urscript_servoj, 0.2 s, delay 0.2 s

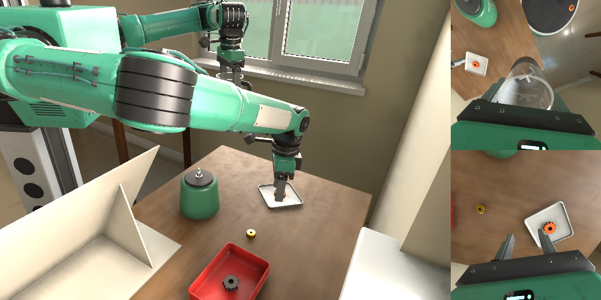R joints 94 30 -114 82 -83 69 -127, 666 -186 871, -1 -1 -100, 6 100 -1, 52. L joints 101 31 -89 109 100 -93 104, 516 84 1073, 0 0 -100, -43 90 0, 87. Torso joints 636. Base. Camera 538 -798 1329, -3 87 -49, 100 5 3
servoj([1.6439, 0.5261, -1.9899, 1.4322, -1.4509, 1.2124, -2.2143]) # right
rq_move(134) # right
servoj([1.7546, 0.5486, -1.5530, 1.9087, 1.7514, -1.6267, 1.8084]) # left
rq_move(53) # left
set_torso([0.636])
set_base([0.000, 0.000, 0.0000])

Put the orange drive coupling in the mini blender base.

servoj([1.5922, 0.3769, -1.9601, 1.2719, -1.4382, 1.2185, -2.2173]) # right
servoj([1.7556, 0.5488, -1.5520, 1.9102, 1.7519, -1.6271, 1.8098]) # left
rq_move(93) # left
set_base([0.000, 0.000, -0.0001])
